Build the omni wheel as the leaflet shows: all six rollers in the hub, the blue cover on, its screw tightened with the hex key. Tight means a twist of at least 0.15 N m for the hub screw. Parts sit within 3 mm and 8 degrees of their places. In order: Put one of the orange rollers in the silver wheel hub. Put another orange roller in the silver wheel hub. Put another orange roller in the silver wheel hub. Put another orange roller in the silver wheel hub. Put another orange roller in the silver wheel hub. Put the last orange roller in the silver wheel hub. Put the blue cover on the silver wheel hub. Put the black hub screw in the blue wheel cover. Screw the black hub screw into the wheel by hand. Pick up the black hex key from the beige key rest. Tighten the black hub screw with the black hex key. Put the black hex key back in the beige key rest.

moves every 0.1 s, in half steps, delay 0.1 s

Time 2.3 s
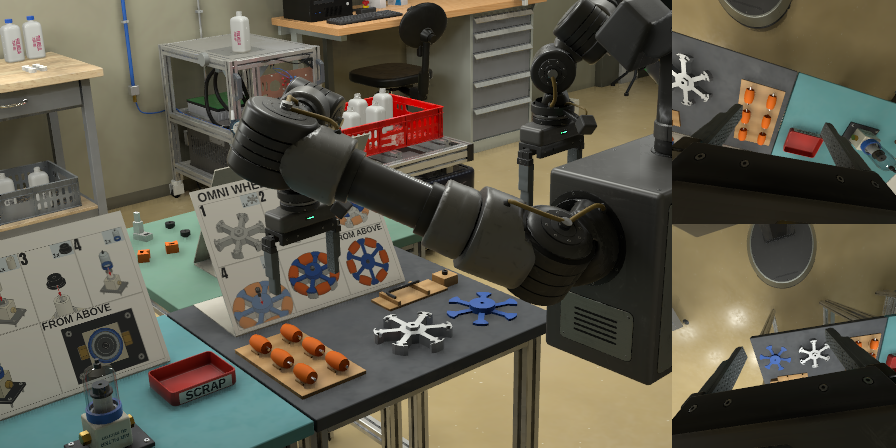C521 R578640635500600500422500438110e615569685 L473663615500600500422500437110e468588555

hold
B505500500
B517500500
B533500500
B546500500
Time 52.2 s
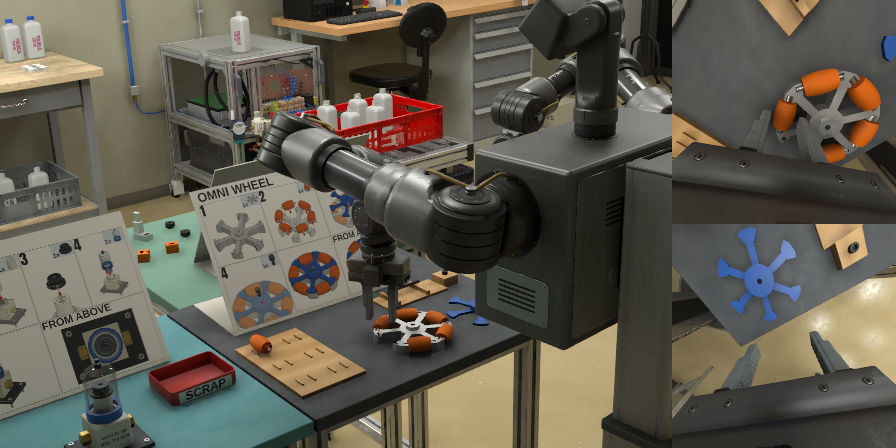C521 R578695710500600500468500595070e626602739 L507711677500600500592500461036e471611637

L443488483500472498500
L431496481500466500500
L423500480500462500500
L419500478500460500500
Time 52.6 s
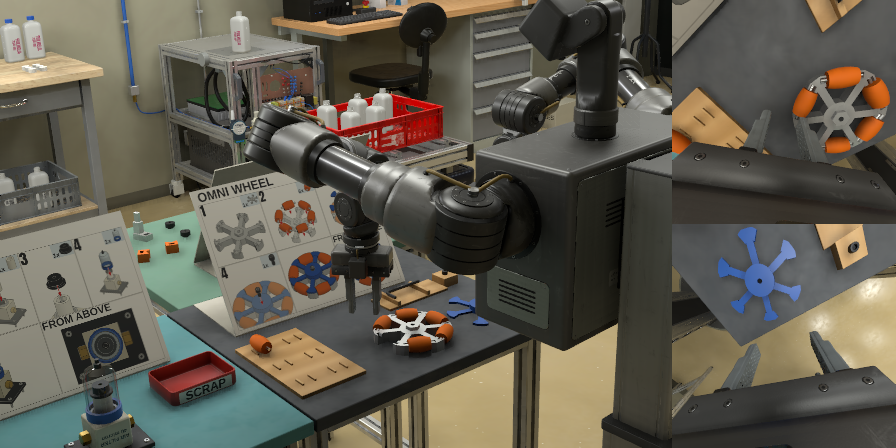C521 R578695710500600500468500595070e626603739 L497706674500600500597500477036e465607630

L416498476500458500500
L416498476500458500505
L414498477500458500500
L416500476500458500500
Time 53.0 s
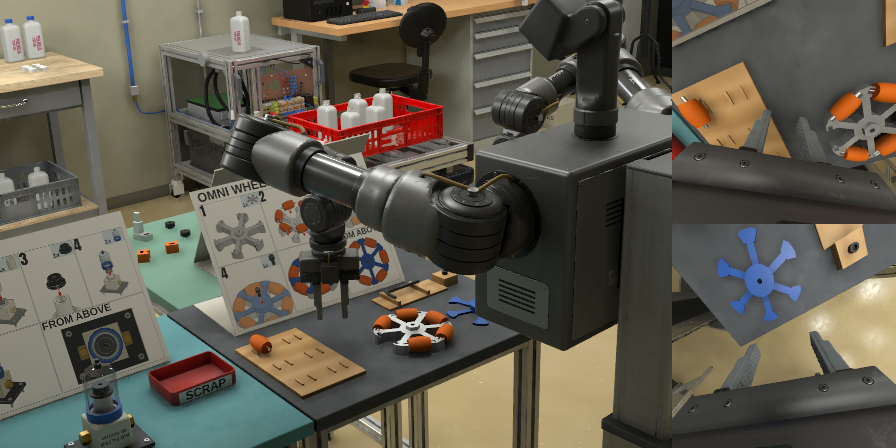C521 R578695710500600500468500595070e626603739 L481706670500600500600500505037e457608621

L416500476500458500500
L419498478498458500500
L419498478498460502500
L423498480500462502500e482500466
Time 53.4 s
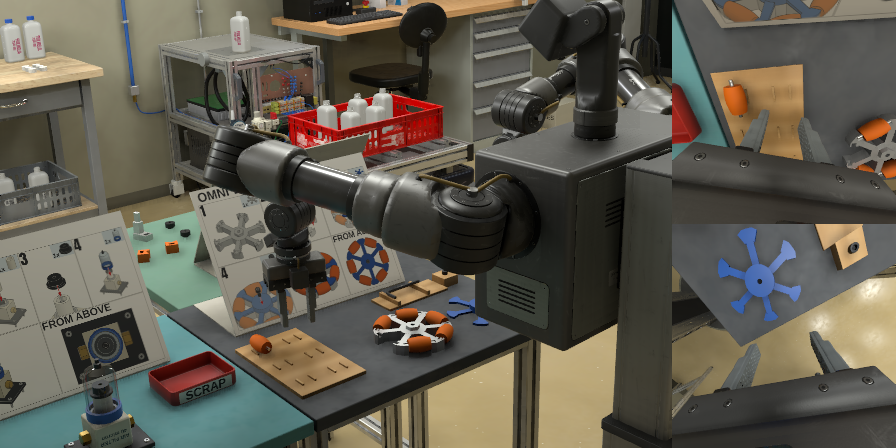C521 R578695710500600500468500595070e626603739 L465706665501600500595499532041e451610612

L433502480500466502500e484500470
L446504485500474500500
L464506488500482500500
L477506495500488500500
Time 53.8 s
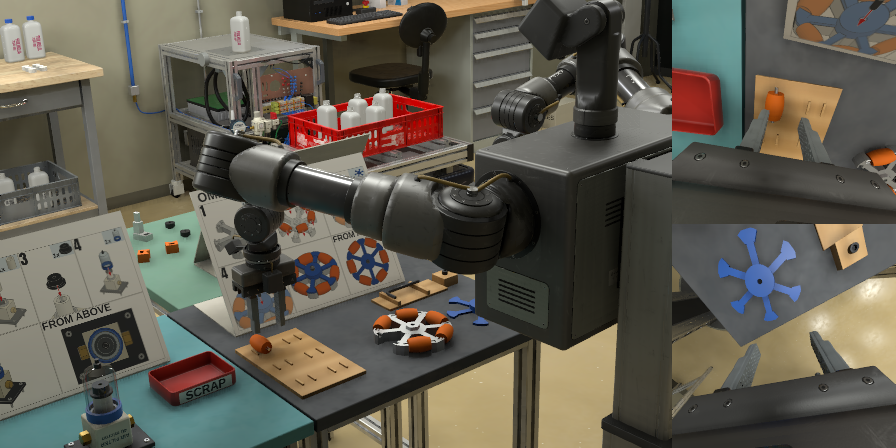C521 R578695710500600500468500595070e626602739 L452706662500600500585500553041e448611607

L490504497
hold
hold
L500500500
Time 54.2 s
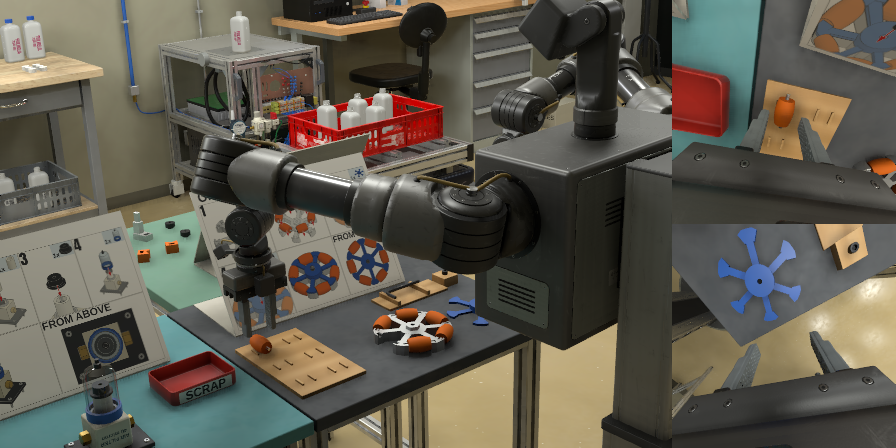C521 R578695710500600500468500595070e626602739 L449707661500600500582500557041e447612606

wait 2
L500508500
L502516500
L502532500
L502542498
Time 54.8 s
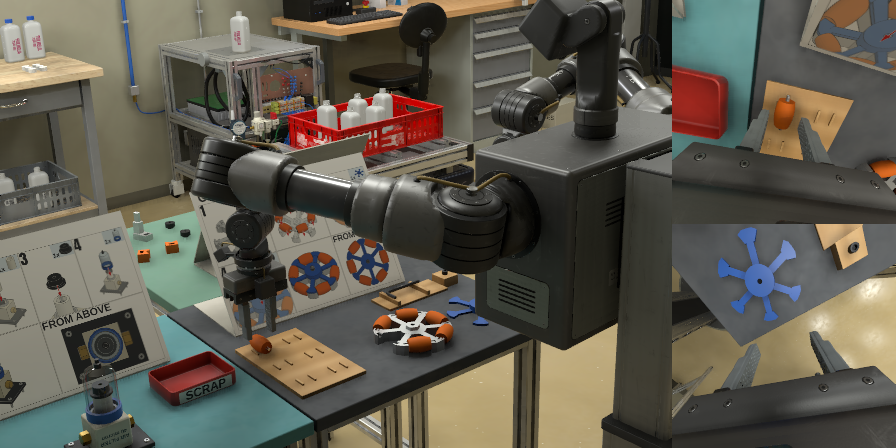C521 R578695710500600500468500595070e626602739 L449709661500600500582500557041e447612606

L500538498
L500526500
L500512500
hold
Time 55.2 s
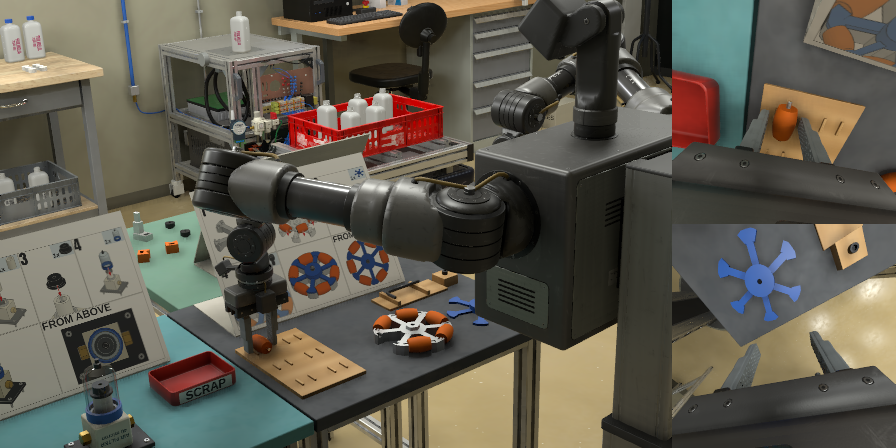C521 R578695710500600500468500595070e626602739 L449716661500600500582500557041e447617607

L500500500
L500500500500500500480
hold
hold
hold
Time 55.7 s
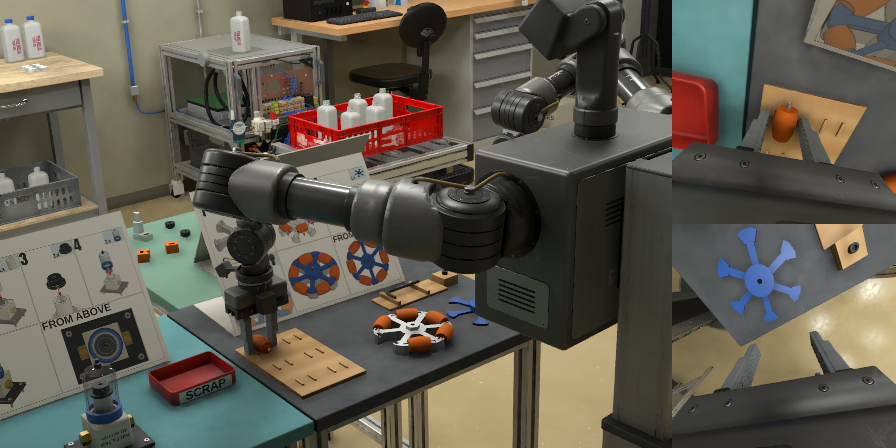C521 R578695710500600500468500595070e626602739 L449716661500600500582500557033e447617607

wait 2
L500498500500500500492
L500488500
L504476499
L512460500
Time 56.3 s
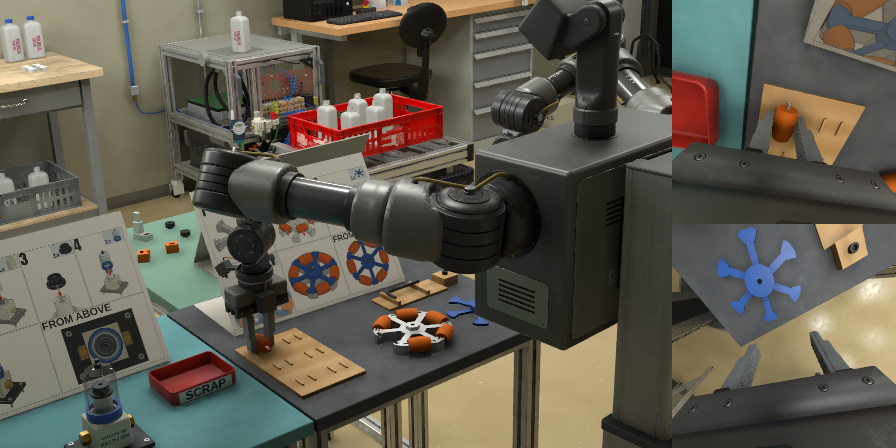C521 R578695710500600500468500595070e626602739 L449715661500600500582500557028e447617607

L526454501502500502500
L549464502
L569482501502498504500
L591494501504498503500e510490517
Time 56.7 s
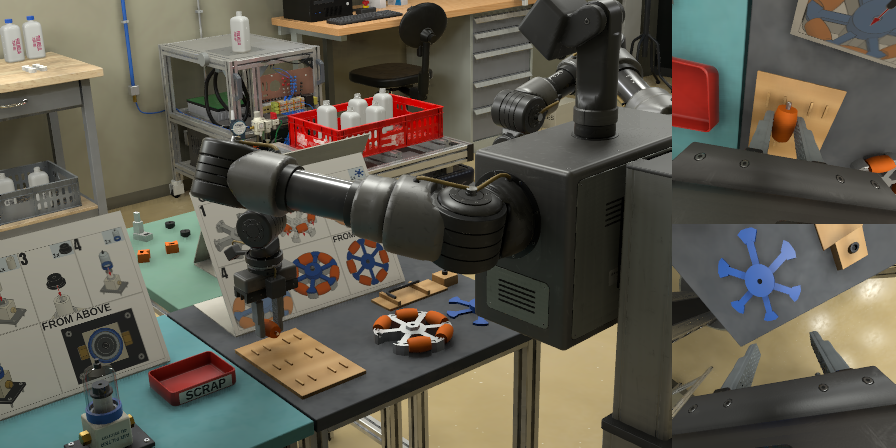C521 R578695710500600500468500595070e626602739 L455708661499600501582500557028e447612605

L607498502
L617498501504500501500
L619500501504500503500
L621500501506498503500
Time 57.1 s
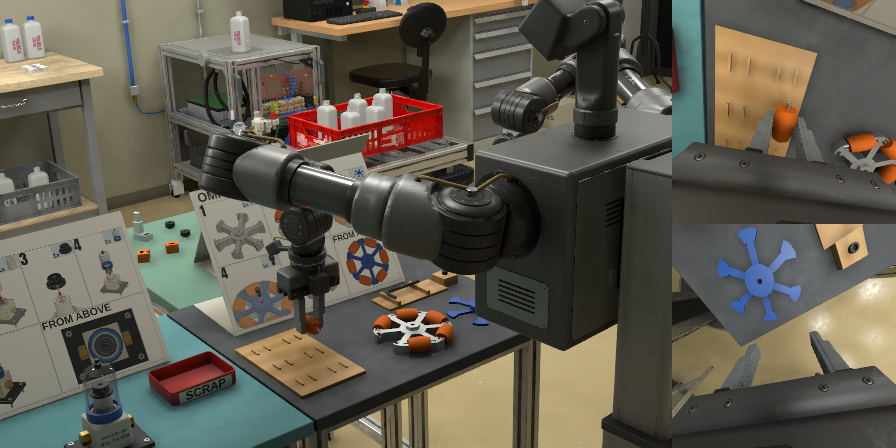C521 R578695710500600500468500595070e626603739 L475708661497600504581500558028e450611610

L619500501506498503500
L613500502504498503500
L601502501504500503500e555496570
L583510502
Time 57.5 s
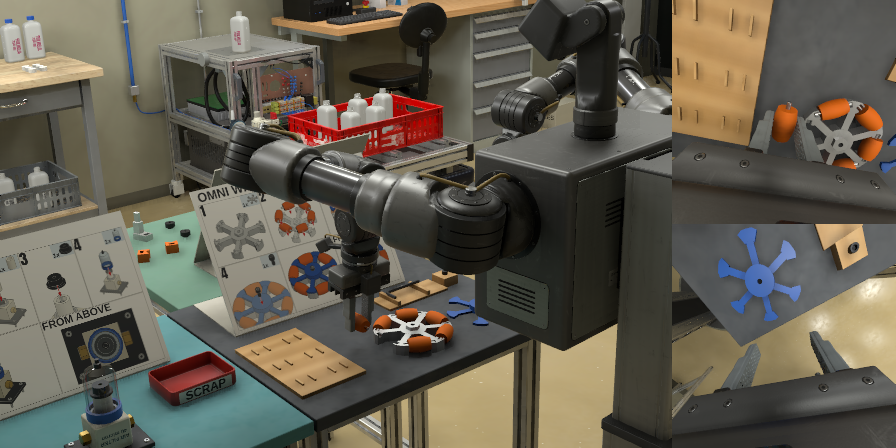C521 R578695710500600500468500595070e626602739 L498708662494599508581500559028e457612622

L563516500504500501500
L538520499
L518518500
L506512499
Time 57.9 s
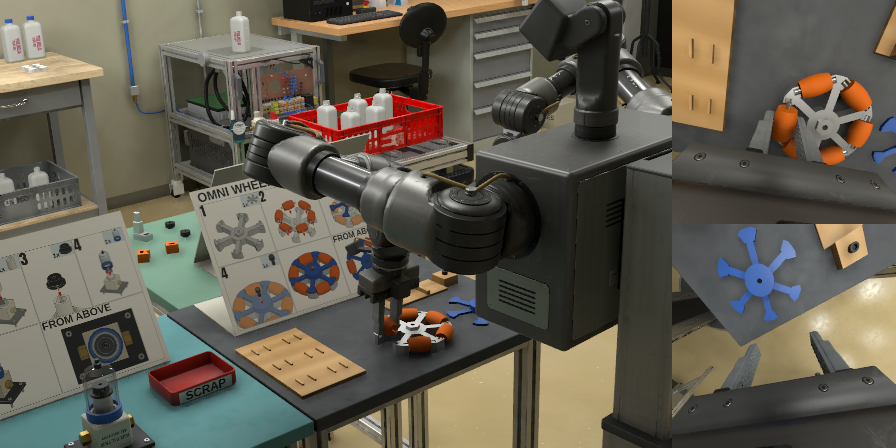C521 R578695710500600500468500595070e626603738 L509711662493599510581500559028e465613631

hold
hold
L500500500
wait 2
L500504500
L500508500
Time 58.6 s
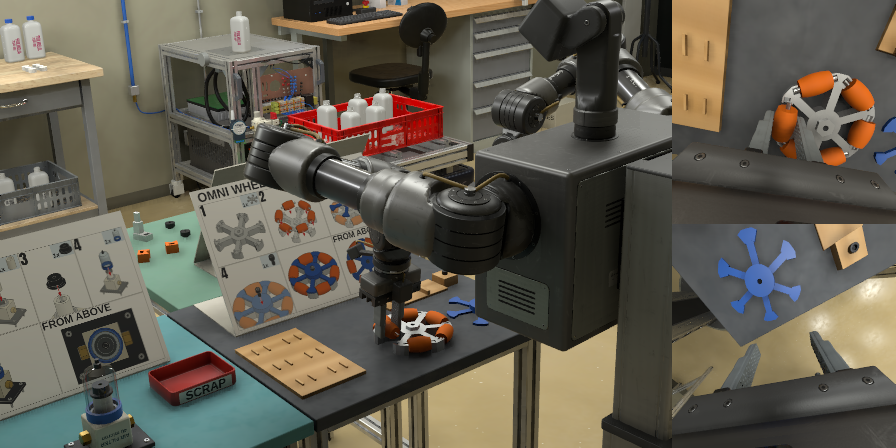C521 R578695710500600500468500595070e626603738 L509712662493599510581500559028e465615632

L502512498
L501514496498500498500
L501516496489500491500
L502516498480500486500
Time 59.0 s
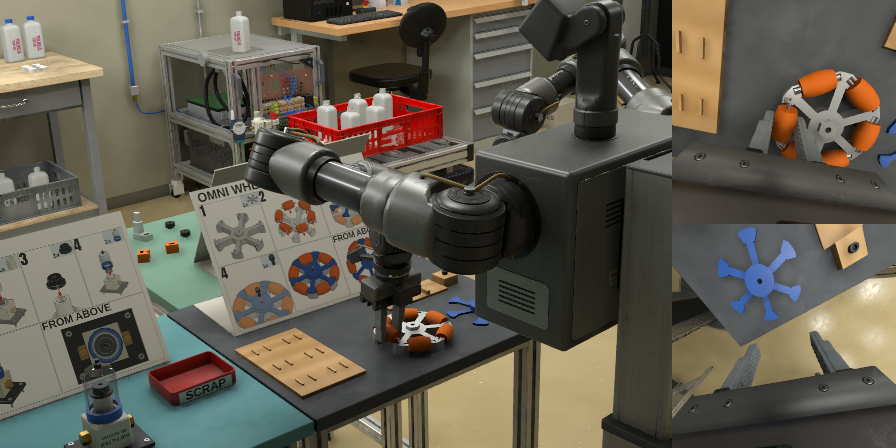C521 R578695710500600500468500595070e626603739 L509714661494599509581500559028e465617632

L502516500484500488500
L500516500491500493515
L500512498498500498508
hold
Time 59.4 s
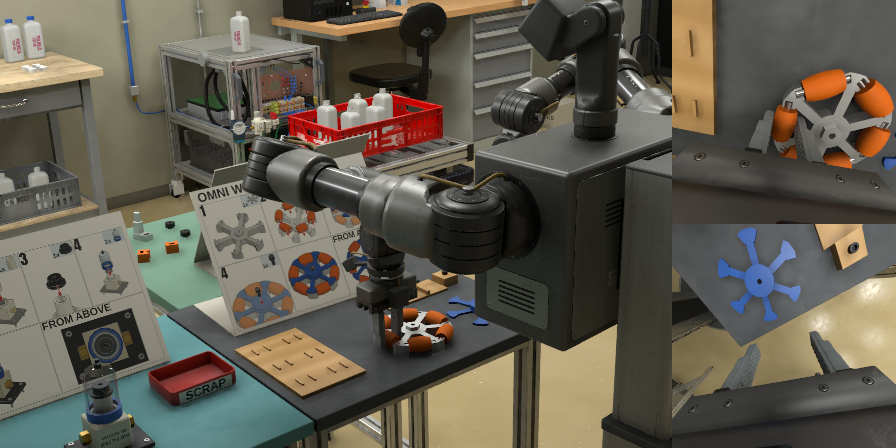C521 R578695710500600500468500595070e626603738 L509717661500600500581500559037e464620632

L500500500
hold
hold
L500498500
L500486500
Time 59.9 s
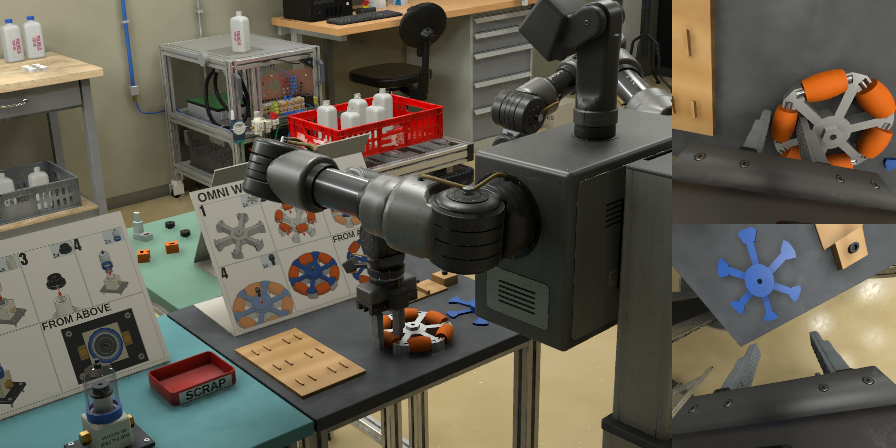C521 R578695710500600500468500595070e626603738 L509718661500600500581500559036e464621632

L500470498
R493504495 L493450495500498500500
R487510490 L484440488500496500500
R473520479 L466446474500492500500
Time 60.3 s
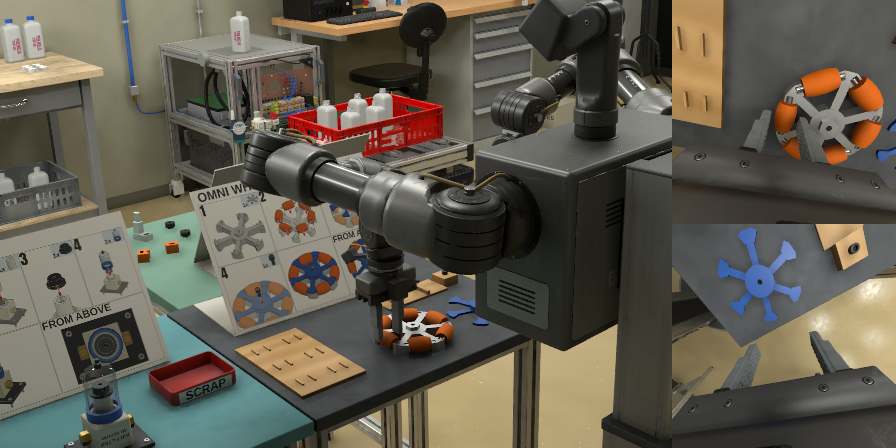C521 R577695710500600500468500595070e626603738 L509711661500600500580500560036e464617631

R460532471 L449464460500490500500
R445542461 L428478445500486500500e446476424
R438550455 L411482433500482500500e439478405
R440550457 L404482426500480500500
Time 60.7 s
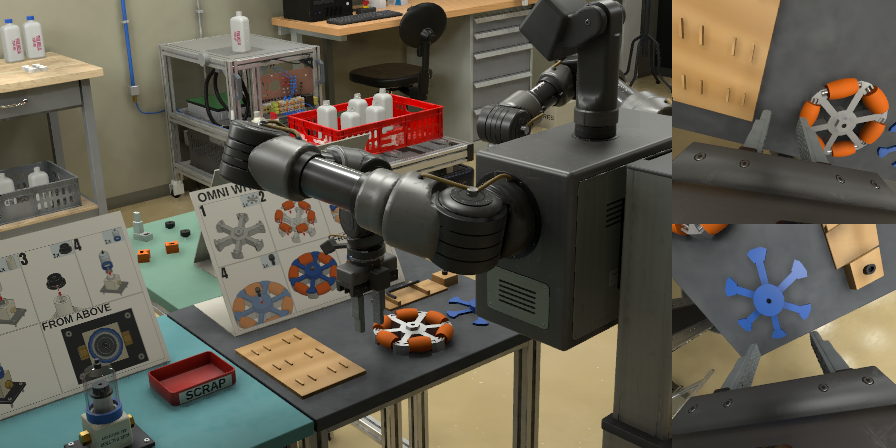C521 R569702704500600500468500595070e615607738 L498704653500600500576500566036e456610620

R453548464 L406482425500482500500
R469540476 L419482434500484500500
R482532486 L431484446498486500500
R491518493 L453490464498490500500
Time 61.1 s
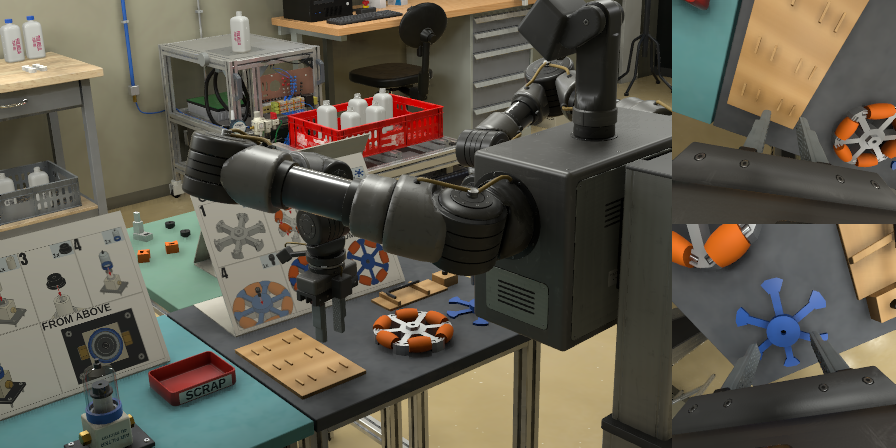C521 R561710698500600500468500595070e601614735 L481701639500600501567499574036e445608599

R498506498 L471494477498494500500
L487498490
hold
hold
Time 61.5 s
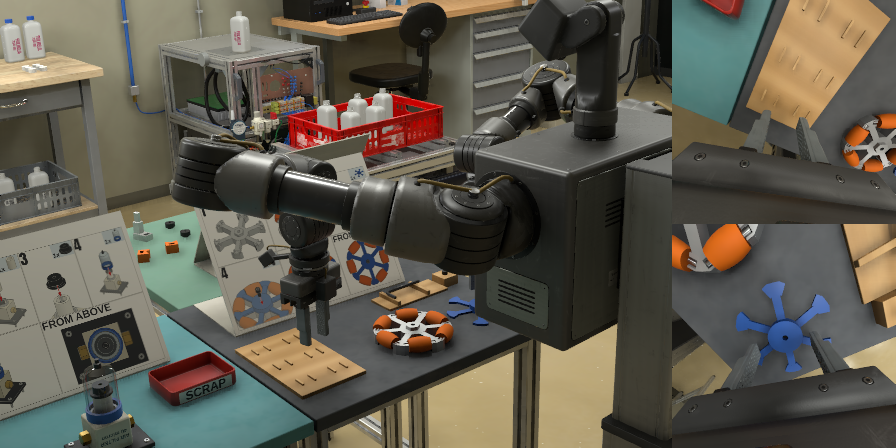C521 R560712697500600500468500595070e599616735 L475700635500600500564500576036e442608590

L500498500
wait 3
R498506500
R498514502
R498526502
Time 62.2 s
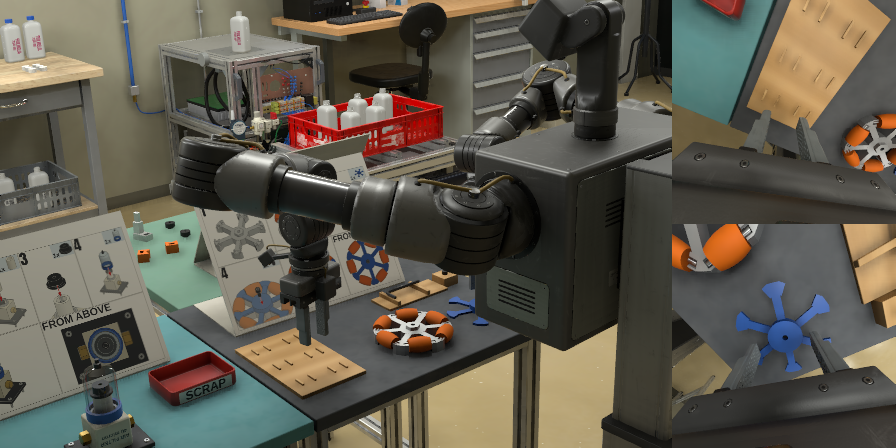C521 R560712697500600500468500595070e599616735 L475700635500600500564500577036e442607590

R498532502
R498530500500502500500
R500522500500502500474
R500512500
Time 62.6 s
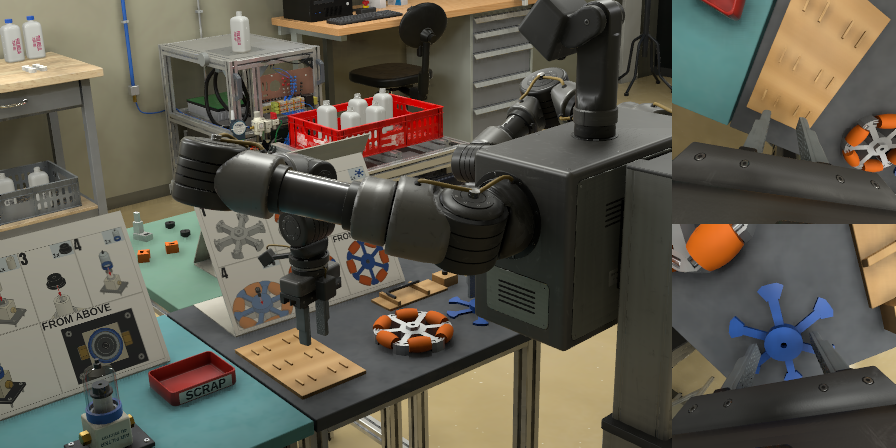C521 R559717698500600500468500595070e599621735 L475700635500600500564500577036e442607590

R500506500
hold
R500502500
hold
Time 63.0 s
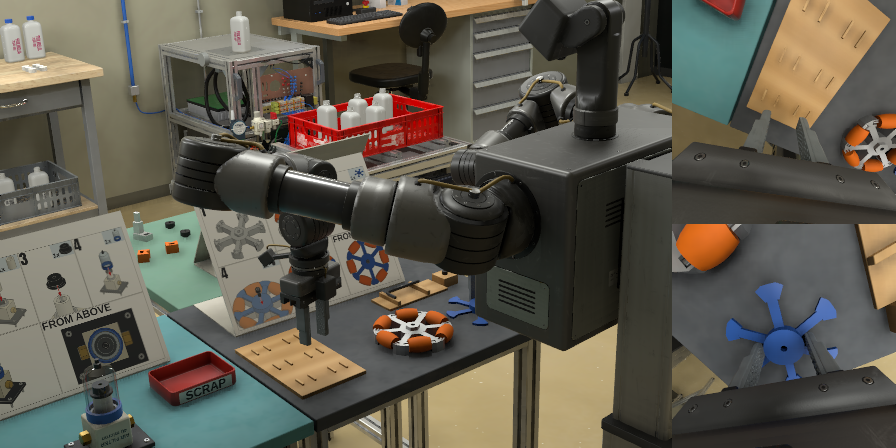C521 R559719698500600500469500595057e599622735 L475700635500600500564500576036e442607590

R500500500
R500490500
R500476500e500476498
R496454497e500454498
R491440491
R477448481500504500500
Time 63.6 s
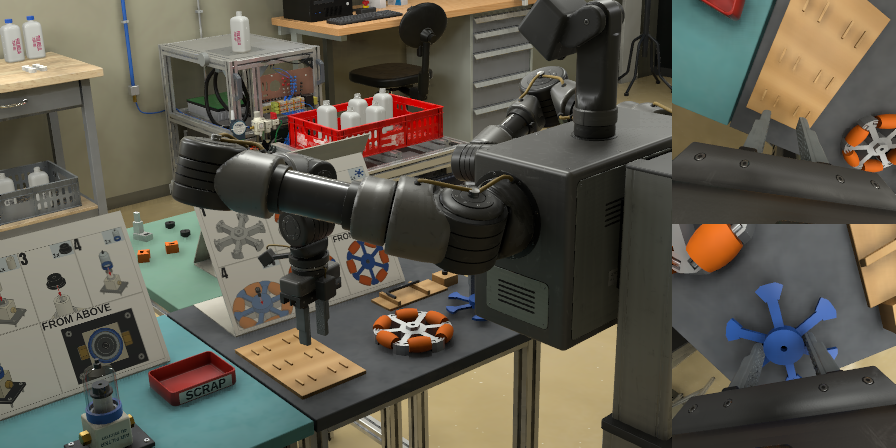C521 R559715698500600500469500595057e599618735 L475700635500600500564500576036e442607590

R462466471500506500500
R440484457500510500500
R425494449500512500500
R412500439500514500500
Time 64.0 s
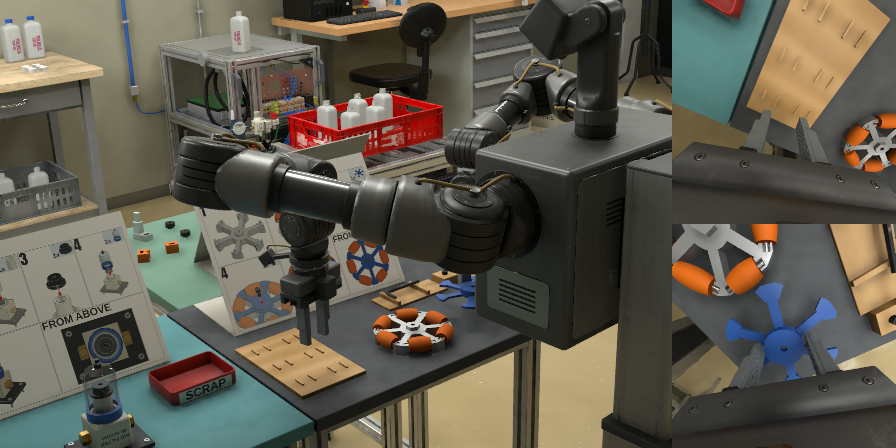C521 R552708693500600500472500596057e592613731 L475700635500600500564500577036e442607590

R407500431500514500500
R406500429500514502500
R411500435500514502500e418490430
R425504447500512502500e428482428
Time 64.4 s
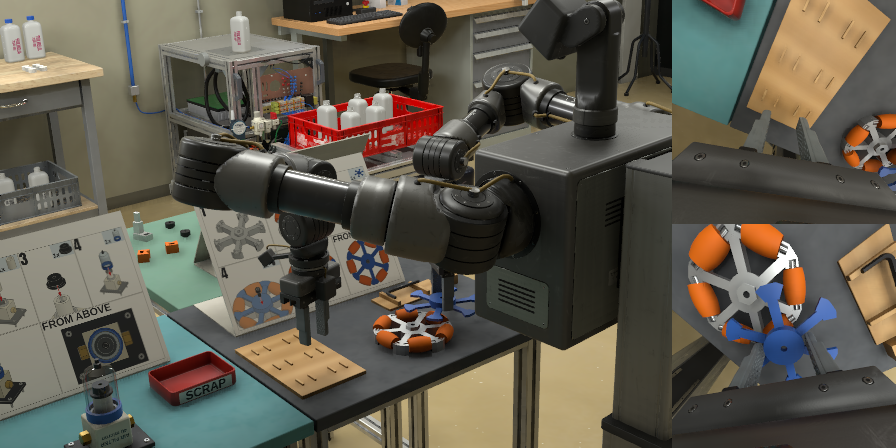C521 R535708680500600500481500598057e574614720 L475700635500600500564500576036e442607590

R440508459502510502500e444488441 L502500500
R462514471e465508464
R478514483500504500500e479512478
R491510493
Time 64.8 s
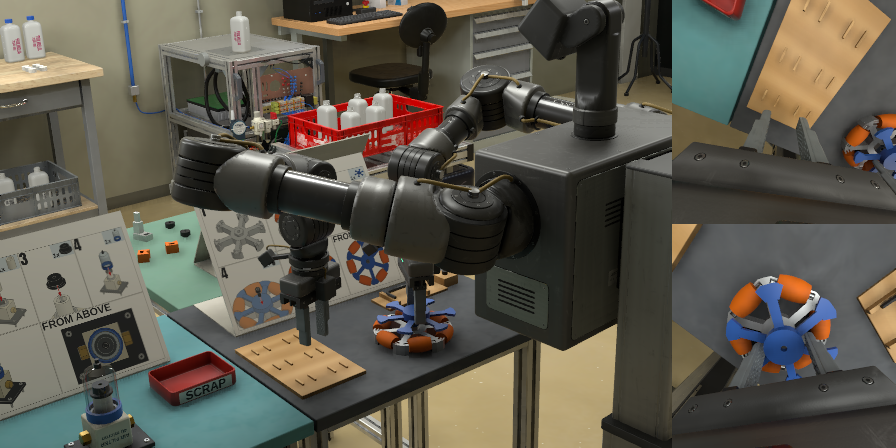C521 R523709672500600501488499599057e563613709 L475700635500600500564500577036e442607590

hold
hold
hold
hold
hold
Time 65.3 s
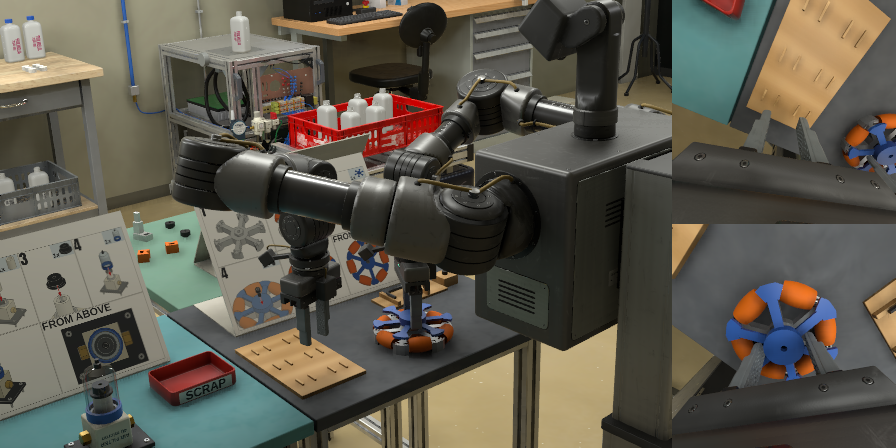C521 R522711671500600500489500599057e562614707 L475700635500600500564500576036e442607590

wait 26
R500500500
R500502498
R500504498
R500506498
R500508500
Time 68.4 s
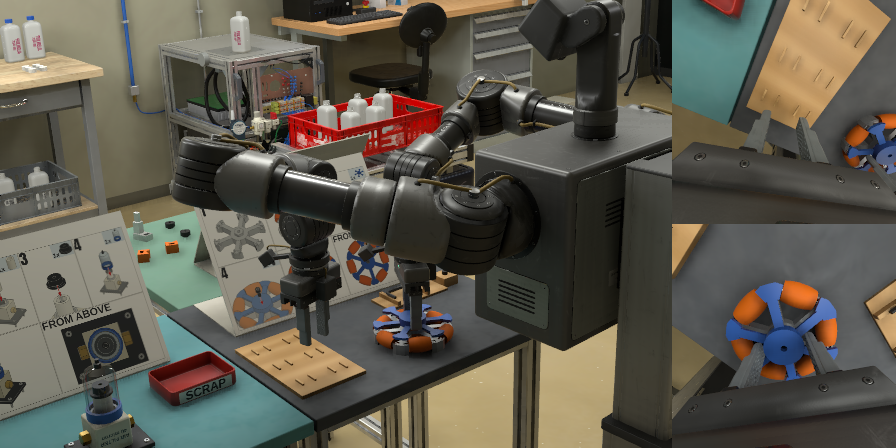C521 R522711671500600500489500599057e562614707 L475700635500600500564500576036e442607590

R500508500
hold
R500502500
hold
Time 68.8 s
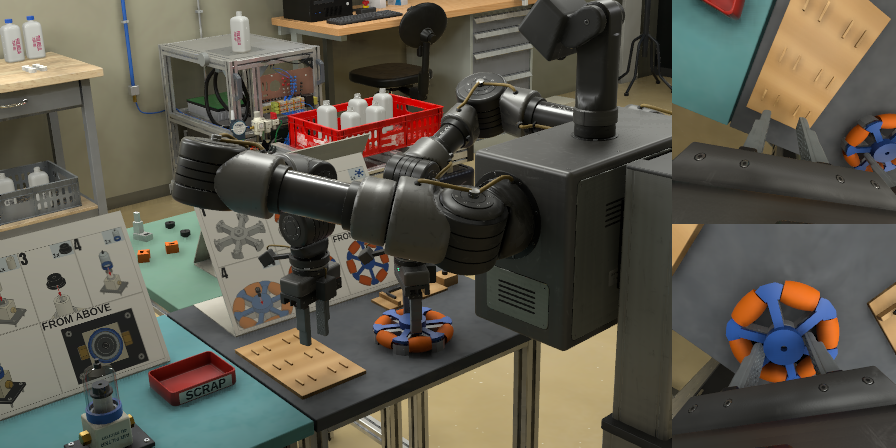C521 R522713671500600500489500599057e561616707 L475700635500600500564500576036e442607590

hold
R500500500
R500504500
R500506500
R500506500
R500504500500500500515
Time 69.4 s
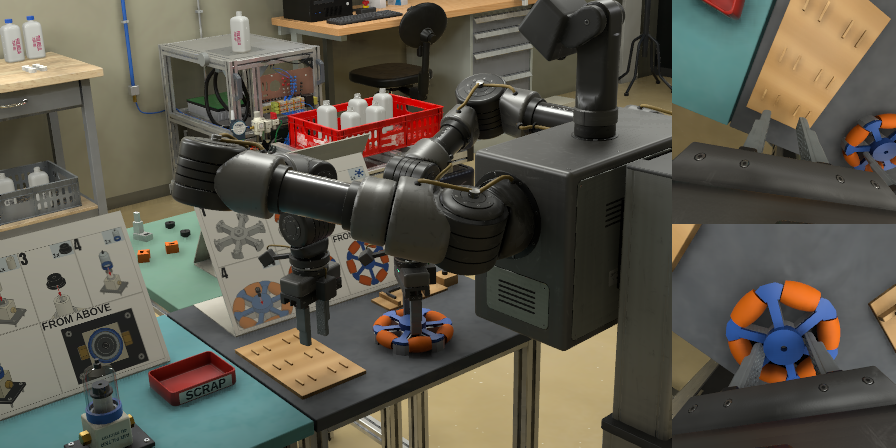C521 R522714671500600500489500599057e561616707 L475700635500600500564500576036e442607590

R500502500500500500510
hold
hold
R500498500
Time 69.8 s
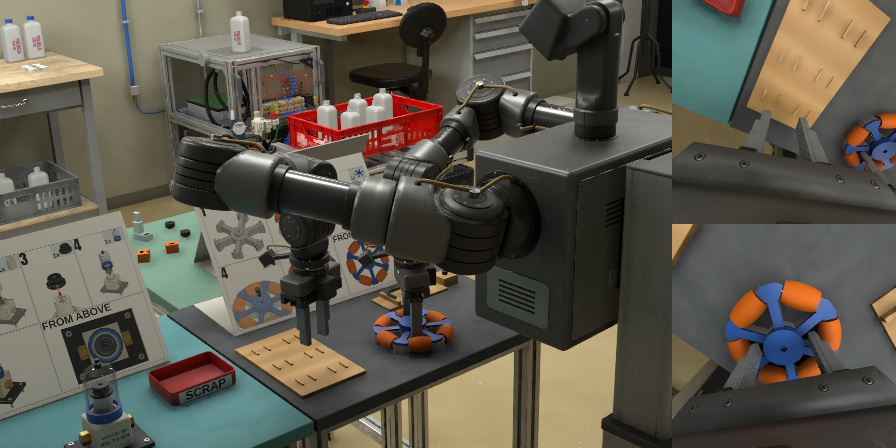C521 R522714671500600500489500599067e561617707 L475700635500600500564500576036e442607590

R500488500
R502474502
R506462513
R511456527
